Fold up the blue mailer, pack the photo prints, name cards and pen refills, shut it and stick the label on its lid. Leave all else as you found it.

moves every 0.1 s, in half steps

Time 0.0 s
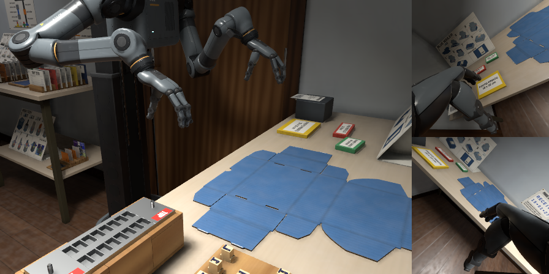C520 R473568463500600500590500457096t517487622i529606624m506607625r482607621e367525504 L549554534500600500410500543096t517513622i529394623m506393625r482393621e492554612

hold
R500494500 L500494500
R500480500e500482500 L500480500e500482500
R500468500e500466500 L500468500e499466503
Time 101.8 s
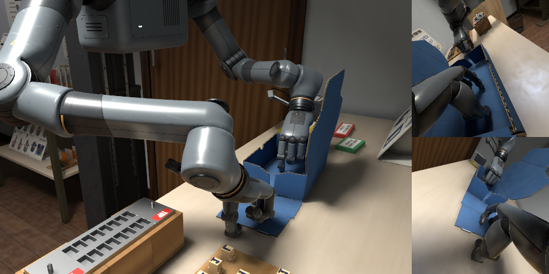C520 R518597380507599508570489571021t517521607i526572609m506543575r487540567e419533384 L551593440501600499537500593025t516483624i526426625m506456575r487460566e526544542

Rt500500502
R506508506 Lt501496500
R511508515
R515508522t499500502 Lt502495500
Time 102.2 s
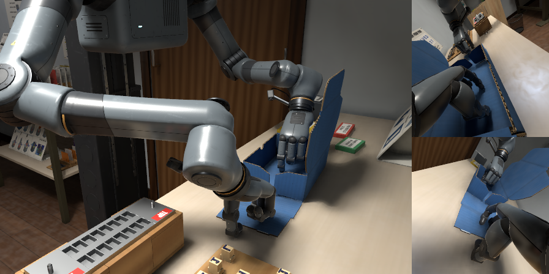C520 R519597381507599507570490571021t517520607i526572609m506543575r487540567e419533384 L551593440501600499537500593025t516483624i526426625m506456575r487460566e526544542

R516508523
R511508519 Li500503501
hold
hold
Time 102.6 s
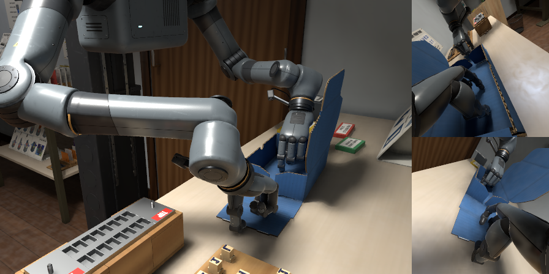C520 R520597384507600507570490571023t516519608i526572609m506543575r487540567e420534385 L551593440500600499537501593023t517481624i526427625m506456575r487460566e526544542

Rt502502500 Lt501496500i500501500
hold
Rt502503500
Li500501500
R503504505505500497500t503504500 Li500500499
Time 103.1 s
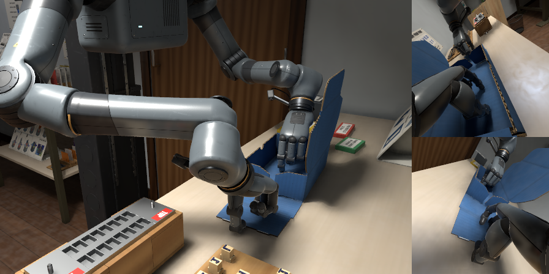C520 R521597384507600507570490571023t516518608i526572609m506543575r487540567e420534385 L551593440500600499537501593022t517481624i526427625m506456575r487460566e526544542

R501494502508500493500
R500484500512500489500t503505500 Lt500498500
R503474501517502486500 L500520504
R502470503521502484500t502505499 Lt500499500i500501501
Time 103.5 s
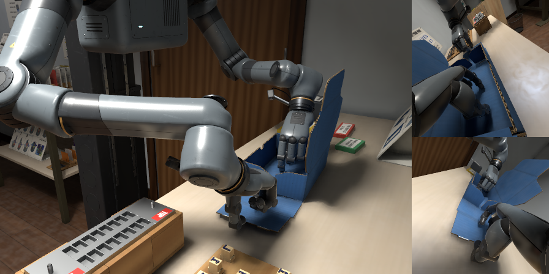C520 R521593384515598516569478569023t517518609i526572609m506543575r487540567e418534385 L551593440501600500537500593022t517480624i526426624m506456575r487460566e526544542

R503466505521500481500t502506498
R506474506516500484500
R506488506t502506498 Li500499500
Lt500499499i500499500
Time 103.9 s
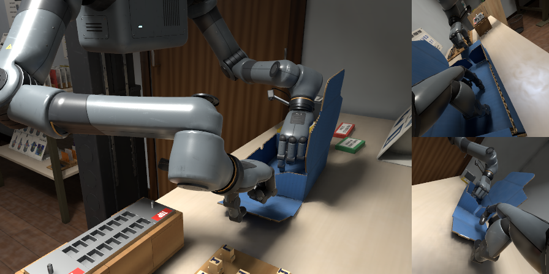C520 R521588384524594523566467567022t518520607i526572609m506543575r487540567e416535387 L551593440500600499537500593022t517481624i526427625m506456575r487460566e526544542

Rt502506499
Lt499499500i500499501
R506492506507500496500t501506499 Li500498501
R508478509515500487500
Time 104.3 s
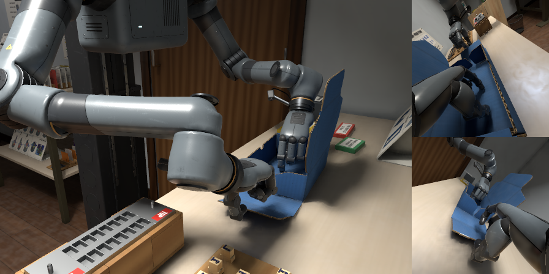C520 R521587384526593526565463567021t518521607i526572609m506543575r487540567e416535387 L551593440500600499537501593023t517481623i526427625m506456575r487460566e526544542

R508468514520502482500 Lt499499500i500497500
R510462517521502481500t501505500
R517458525520500482500
R522458531515500487500t500499501 Li500497501
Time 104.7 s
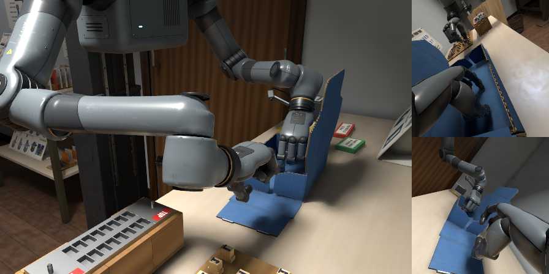C520 R524578389538584538559446560016t519525607i526572609m506543575r487540567e415538390 L551593440500600499537501593022t517480623i526426625m506456575r487460566e526544542

R526462538511500491500t499496501
R529466543508500493500 Lt499501501
R531476547t499497500
R534488552e509504504 Lt499501501
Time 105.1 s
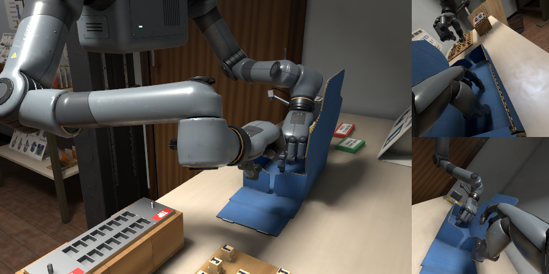C520 R530571399541581542557441558021t518521608i526572609m506543575r487540567e416539392 L551593440500600499537501593022t517480624i526426625m506456575r487460566e526544543

R535496553e514506504 Lt498502500
R534502552e516510507
R532508548e518510511 Lt498503500
R528510541 Li500496500
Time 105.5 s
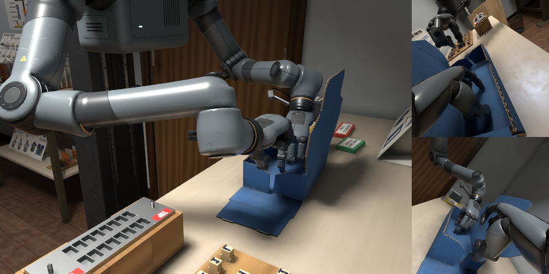C520 R537572410541581542557441558021t517520607i526572609m506543575r487540567e420541393 L551593440500600499537501593022t517480623i526427625m506456575r487460566e526544542

R521510529
hold
R497482499498504504500 Lt498504501
R482446489493510508500
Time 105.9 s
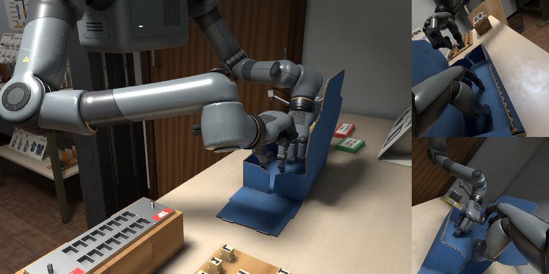C520 R537569412540582540559443557021t517520607i526572609m506543575r487540567e420541394 L551593440500600500537500593023t517480624i526426625m506456575r487460566e526543542

R468430477490514510500 Li500496501
R459442461489516513500
R455470445489518513500 Lt498505500
R451498431491518512500
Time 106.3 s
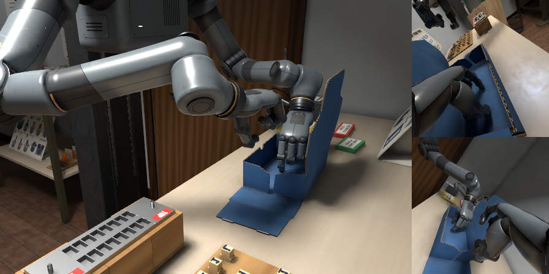C520 R527559403537589528571454553021t517520607i526572609m506543575r487540567e409534388 L551593440500600500537500593023t517481624i526426625m506456575r487460566e526543542

R450514425493518511500
R450518425494516510500
R450520425494516510500
R450520425494516510500
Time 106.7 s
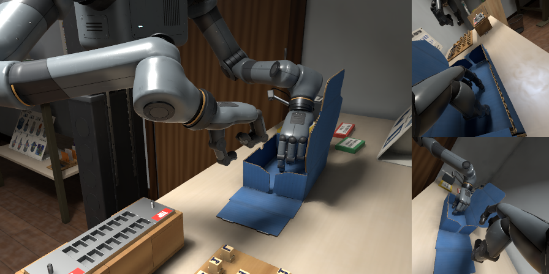C520 R517562388534592520579461546021t517520607i526572609m506543575r487540567e398529388 L551593440500600499537501593023t517481623i526427625m506456575r487460566e526544542

R450520425496516509500 Lt498505501
R448522426497518506500
R461518444498514504500 Li500495501
R482508473
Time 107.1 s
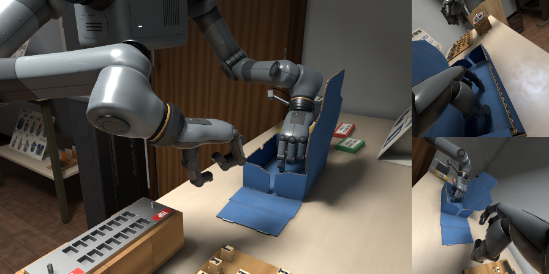C520 R505566373532594514586465537021t517520607i526572609m506543575r487540567e391526391 L551593440500600500537500593023t517481624i526427625m506456575r487460566e526543542

Lt498506500
R504502500
hold
hold
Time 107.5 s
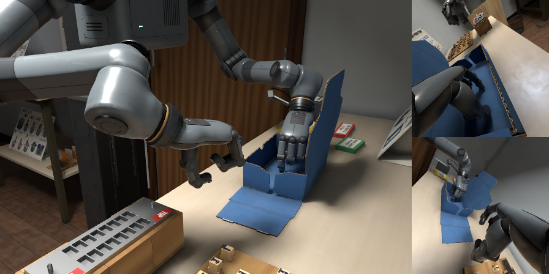C520 R506566373532594514586465537021t517520607i526572609m506543575r487540567e390526391 L551593440500600499537501593023t517481623i526427625m506456575r487460566e526544542

R517530506497488506500
R533558513493474511500 Li501494500
R541570515493470511500
R539570516493470511500
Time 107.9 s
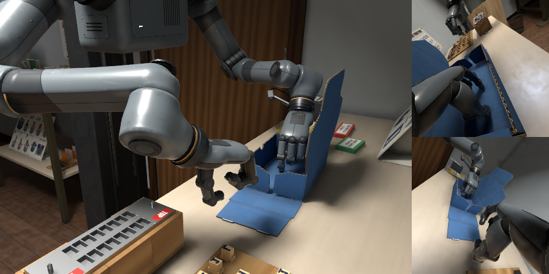C520 R510576375524596514581472551021t517520607i526572609m506543575r487540567e400528386 L551593440500600499537501593024t517481623i526425625m506456575r487460566e526544542

R536570518491468512500
R535568517491470512500 Li500495501
R530566515489480513500
R520562511487488514500
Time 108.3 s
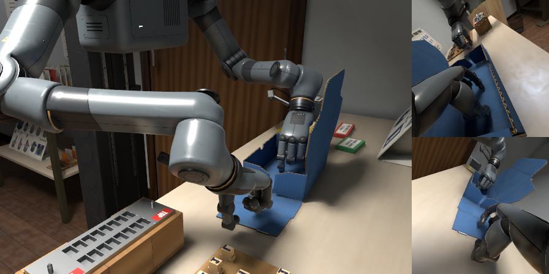C520 R517593379511599511571485569021t517520607i526572609m506543575r487540567e415532384 L551593440500600499537501593024t517481623i526425625m506456575r487460566e526543542

R511544507492494509500
R507526508 Li500496501
R509512511
R514508520
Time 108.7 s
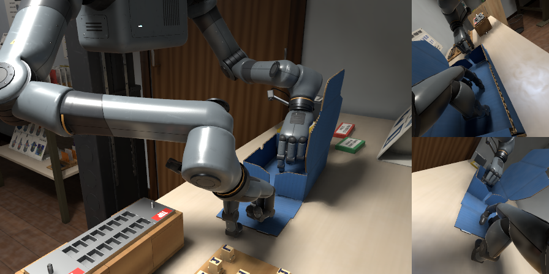C520 R519597381508599508570489571021t517521607i526572609m506543575r487540567e419533384 L551593440500600499537501593024t517482623i526426625m506456575r487460566e526543542

R516508523 Lt499506501
R515508522
Rt500500501
R507506508
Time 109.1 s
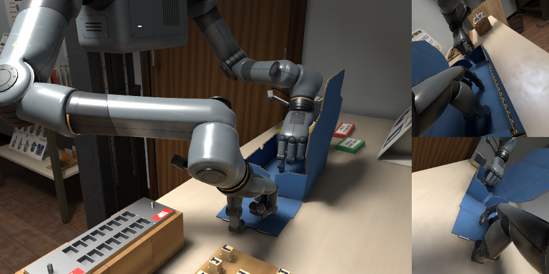C520 R520597383507599507570490571022t517519607i526572609m506543575r487540567e420534384 L550593440500600499537501593024t517482624i526426625m506456575r487460566e526543542

R506498506505500497500t501501501
R504488502509500492500 L502520508t499505500
R503484501512500489500
R503482501514502488500t501503499 Lt499505500
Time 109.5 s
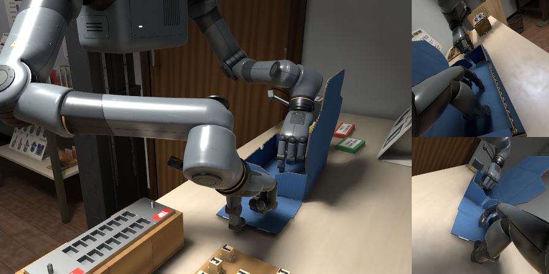C520 R520594384513598513569482570023t517518609i526572609m506543575r487540567e418534385 L551593440500600499537501593024t517482624i526426625m506456575r487460566e526544542

R501482502514502488500 L501520506
R502482503514500488500
R505482504512500489500t501504499
R505482504512500489500
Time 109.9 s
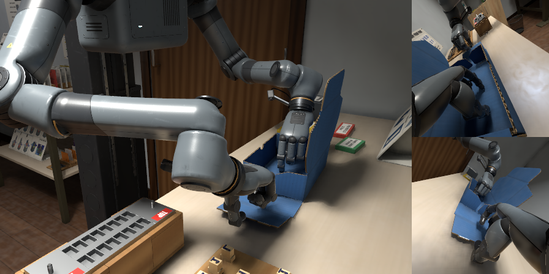C520 R521590384521595521567470568023t517518608i526572609m506543575r487540567e416534386 L551593440500600499537501593024t517482623i526426625m506456575r487460566e526544542

R505484504513500490500t501505499
R505486504511502491500
R506486506509502492500
R507486508508500493500t501505498
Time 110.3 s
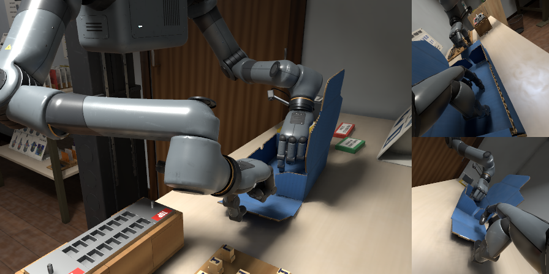C520 R521587384527593527565462566023t517519608i526572609m506543575r487540567e415535387 L551593440500600499537501593024t517482623i526426625m506456575r487460566e526544542

R507486508508500493500t502506498
R507488508508500493500 Lt499504501
R507488508506500494500
R507488508507500496500t501504500
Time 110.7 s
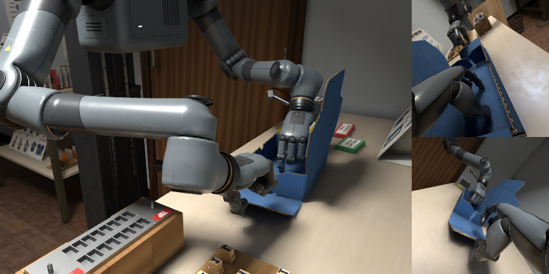C520 R521584385531590531563456564021t518521606i526572609m506543575r487540567e415536388 L551593440500600499537501593024t517482624i526426625m506456575r487460566e526543542

R508488509507500496500t501504501
R508486509506500494500
R508486509506500494500t501503501
R508488509506500494500 Li500496500
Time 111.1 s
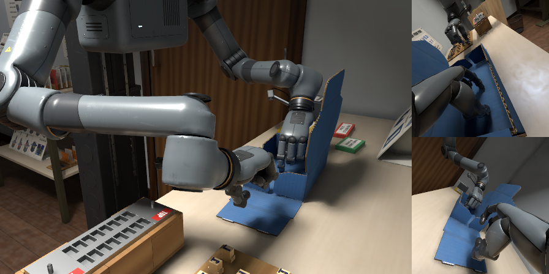C520 R522581387534587535561451562018t518524607i526572609m506543575r487540567e415536388 L551593440500600499537501593024t517481624i526425625m506456575r487460566e526543542

R508488507504502495500t499498500
R507488505503500498500t499497500
R504494502503500498500t499497500 Lt499506500
hold
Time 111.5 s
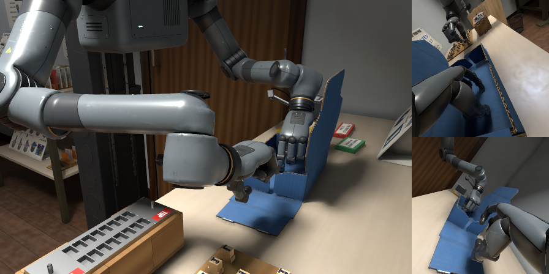C520 R523579388536586537560448561020t517521607i526572609m506543575r487540567e415537389 L551593440501600500537500593024t517481624i526425625m506456575r487460566e526543542

hold
Li500497500
R502504499499500503500
R498514489492500509500 L501522506
R492528479482500517500 Lt500506500i500498501
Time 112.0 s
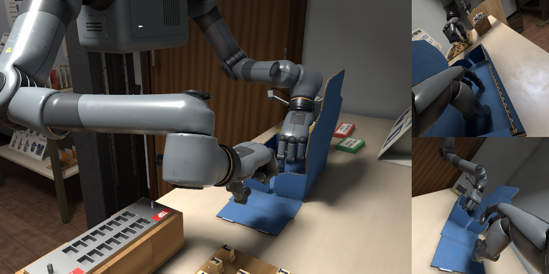C520 R522580387534587535562451562021t517521607i526572609m506543575r487540567e415536389 L551593440501600500537500593024t517481623i526425624m506456575r487460566e526543542

R490534475478500522500
R490536475478500522500e502480476 Li500498501
R490536475478500522500
R491536477478500522500
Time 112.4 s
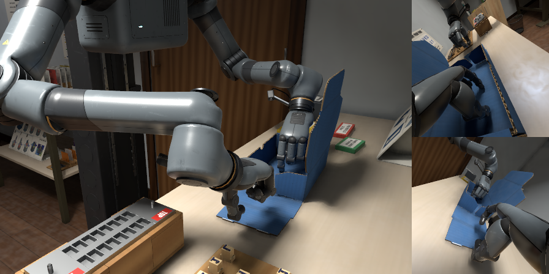C520 R519588382519596520568472568021t517521607i526572609m506543575r487540567e415533384 L551593440500600499537501593025t517483623i526426625m506456575r487460566e526544542

R496542486479500519500 Lt500504501
R500546496482500517500
R504538502490500510500
R506524506
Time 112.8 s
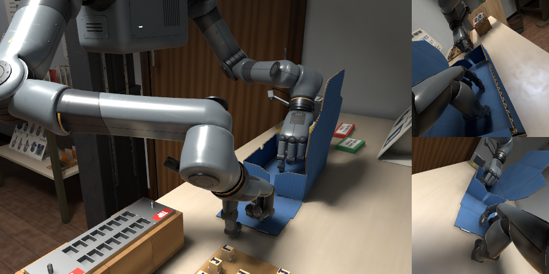C520 R518596380508599509570489570021t517521607i526572609m506543575r487540567e418532383 L551593440500600499537501593025t517482623i526426625m506456575r487460566e526544542

R511512512 Lt500504501
R515508522 Li500498501
R517508525t500499501
R514508520
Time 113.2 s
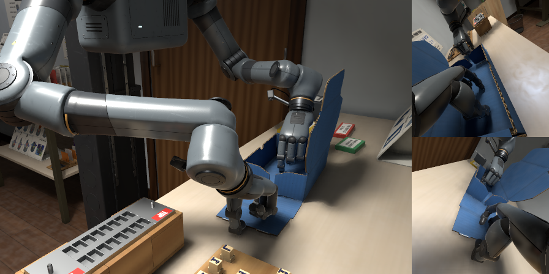C520 R520597382507599508570489570021t517521607i526572609m506543575r487540567e420533384 L551593440500600499537501593024t517482624i526426625m506456575r487460566e526544542

R508508514
R506506510
R504498507507500496500
R502490503511500491500t501502500 L502524508t500503500
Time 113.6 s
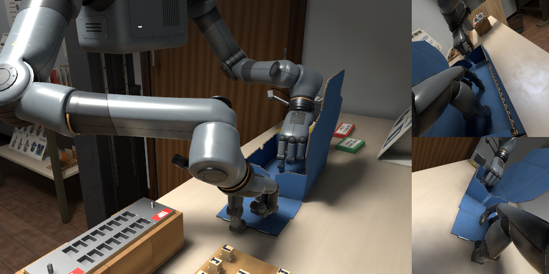C520 R521596384508599508570488570023t516518608i526572609m506543575r487540567e419533384 L550593440500600499537501593025t517483624i526427625m506456575r487460566e526544542

R504482502515500487500
R505476504516500484500t502503499 Lt500502500i500496500
R503476505518500483500
R504476507519500485500t501504499
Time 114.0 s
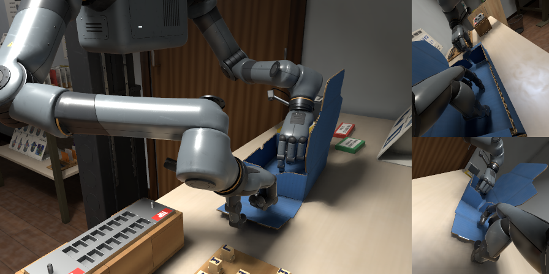C520 R521592384519596519568473568023t517518608i526572609m506543575r487540567e417534385 L551593440500600499537501593025t517482623i526426625m506456575r487460566e526544542

R507476508519500485500
R507476508518500483500t501504499 L501522506
R507478508516500484500
R508480509515500487500t501505499 Lt500502501
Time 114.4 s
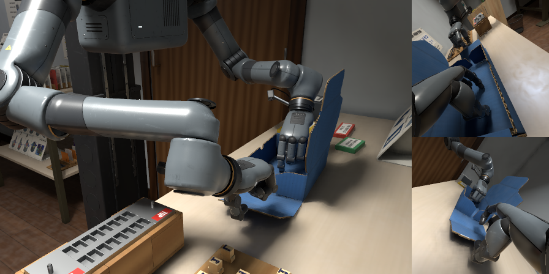C520 R521587385529591529565460565023t517519608i526572609m506543575r487540567e415536387 L551593440500600499537501593025t517482623i526425625m506456575r487460566e526544542

R509480511514500488500
R509480511512500489500
R510480513511498491500t501504500 Li500498501
R511482515509498492500
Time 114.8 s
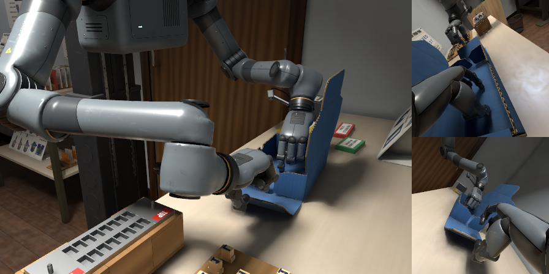C520 R522581387536586537560448561021t517521607i526572609m506543575r487540567e415537389 L551593440501600500537500593024t517482624i526425625m506456575r487460566e526544542

R512482514508500493500
R512484514506500494500
R509490511505500497500
hold
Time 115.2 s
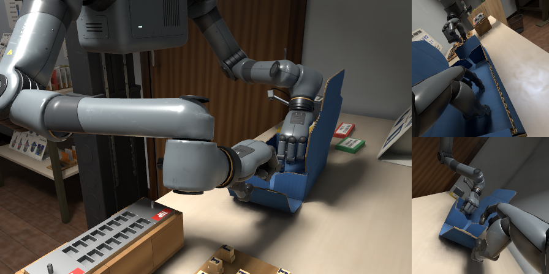C520 R524578389539583540558444559020t518522607i526572609m506543575r487540567e415538390 L551593440500600499537501593024t517482624i526426625m506456575r487460566e526544542

Lt500502500i500498500
Rt501501501
R504504502500500500500t500499501i500497500
R504514502498502504500t500498500i500495500
R503524505494504506500
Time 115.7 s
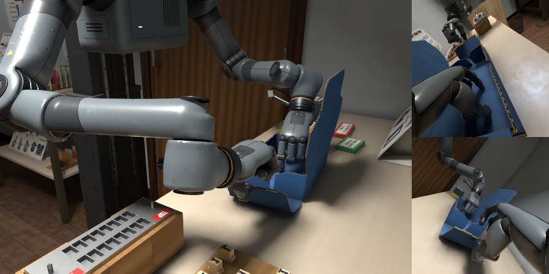C520 R524579390539583539559445559019t517521608i526570609m506543575r487540567e415538390 L551593440500600499537501593024t517482624i526425625m506456575r487460566e526544542

R503526505t500499500i500495500
R503522505i500495500
R504516502i500495500
R503512501i500495500
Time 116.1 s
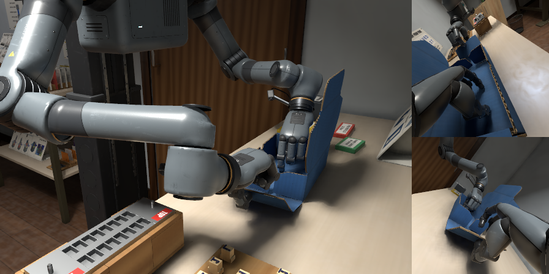C520 R524583390538585537560447559017t517520608i525563609m506543575r487540567e415539391 L551593440500600499537501593024t517482624i526425625m506456575r487460566e526544542

R502508499i500495500
R498506497i500495500
R497504495i500495500
R499504494i500495500 Li500499500
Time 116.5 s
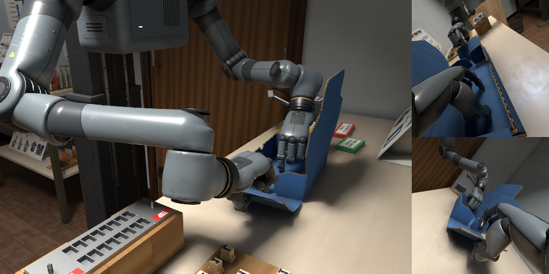C520 R523585390538584537560447559015t517520608i525558609m506543575r487540567e415539391 L551593440500600499537501593024t517482624i526425625m506456575r487460566e526544542

R500504496i500495500
R501504497i500495500
R501504497t500503500i500499499 Li500500501
R501504497t501510498i500494495m500500498r500500498 Lt500501500
